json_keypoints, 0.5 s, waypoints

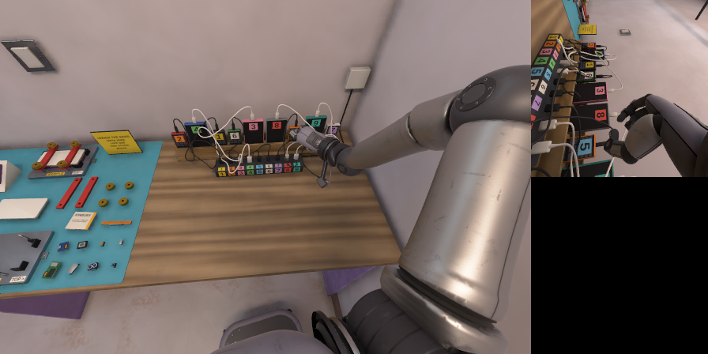R 578 -250 1016, 76 -9 -65, 52 69 51, 8, tips 14 25 91, 15 53 92, 6 37 62, -8 34 55. Base. Head -15 53. Camera 122 -21 1485, 58 -15 -80, -26 -97 0
{"arm": {"points": [486.8, -238.6, 1093.3, 570.5, -259.5, 1008.7, 584.8, -240.4, 1022.7], "thumb": [14.2, 24.9, 90.7], "index": [14.8, 53.4, 92.0], "middle": [5.5, 36.7, 62.1], "ring": [-8.3, 34.2, 55.3]}, "base": [0.0, 0.0, 0.000], "head": [-0.259, 0.929]}

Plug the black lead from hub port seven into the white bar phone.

{"arm": {"points": [494.0, -299.1, 1089.7, 527.5, -301.7, 973.7, 553.3, -302.9, 984.5], "thumb": [14.3, 24.6, 90.5], "index": [14.7, 53.5, 92.1], "middle": [5.5, 36.8, 61.9], "ring": [-8.3, 34.2, 55.0]}}
